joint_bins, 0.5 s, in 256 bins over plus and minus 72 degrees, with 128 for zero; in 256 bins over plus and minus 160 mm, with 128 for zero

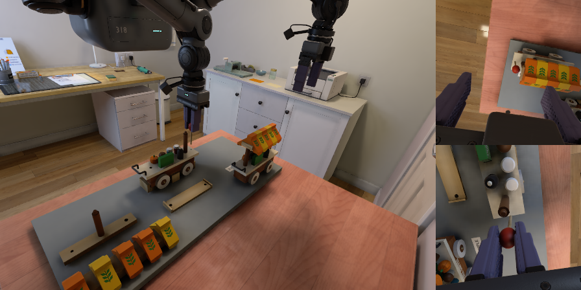R joints 104 10 -114 112 -65 4 100, 377 -20 176, 1 -1 -100, -100 1 -1, 20. L joints 120 22 -129 72 -73 35 135, 603 238 331, 0 0 -100, 0 -100 0, 94. Torso joints 624. Base. Camera 839 -454 486, -54 67 -51, 74 66 9

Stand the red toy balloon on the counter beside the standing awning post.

126 128 127 127 129 126 127 1 128 128 128 128 128 128 128 255 128 128 128 128
